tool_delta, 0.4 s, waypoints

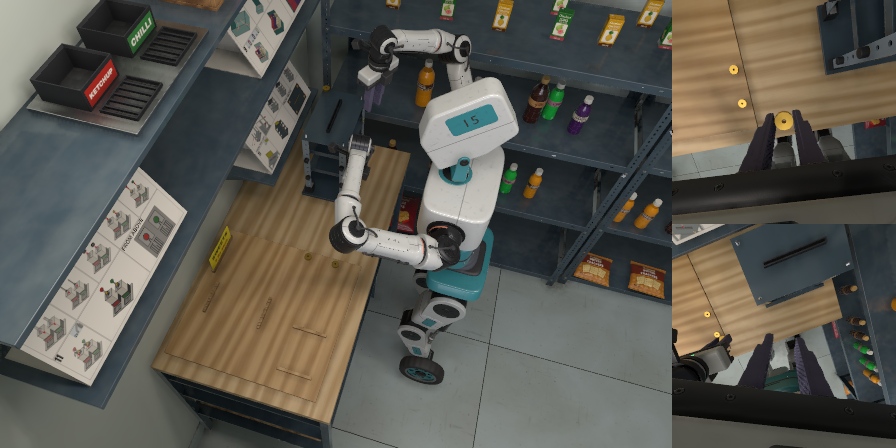R 106 1218 1258, -7 99 8, 72 -1 70, 32. L 36 1458 1077, -10 99 4, 34 0 94, 26. Base. Camera 1727, -1 83 55, 100 1 0

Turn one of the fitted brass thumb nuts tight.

R630536586501501501508 L547593448497500532474 B500500500
